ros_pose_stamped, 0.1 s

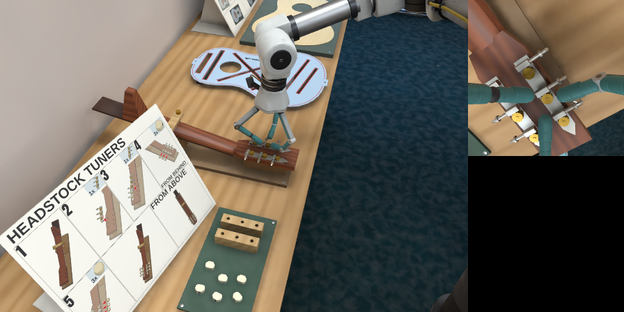R 506 -307 907, 1 1 -100, -85 -53 -1, 27, tips 0 -20 167, 17 9 167, -17 9 167. Base. Camera 274 485 1668, 28 -67 -69, -92 -38 0
pose: {position: {x: 0.5056, y: -0.3071, z: 0.9072}, orientation: {x: -0.875, y: 0.485, z: -0.002, w: 0.007}}
gripper: {position: 0.0269}
thumb: {thumb_x: 0.0000, thumb_y: -0.0204, thumb_z: 0.1670}
index: {index_x: 0.0172, index_y: 0.0094, index_z: 0.1670}
middle: {middle_x: -0.0173, middle_y: 0.0091, middle_z: 0.1669}
base: {forward: 0.0000, left: 0.0000, turn_left: 0.000}

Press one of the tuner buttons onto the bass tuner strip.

pose: {position: {x: 0.5027, y: -0.2894, z: 0.9478}, orientation: {x: -0.875, y: 0.485, z: 0.002, w: 0.003}}
gripper: {position: 0.0266}
thumb: {thumb_x: 0.0000, thumb_y: -0.0201, thumb_z: 0.1673}
index: {index_x: 0.0174, index_y: 0.0094, index_z: 0.1669}
middle: {middle_x: -0.0176, middle_y: 0.0093, middle_z: 0.1669}
base: {forward: 0.0001, left: -0.0001, turn_left: 0.000}
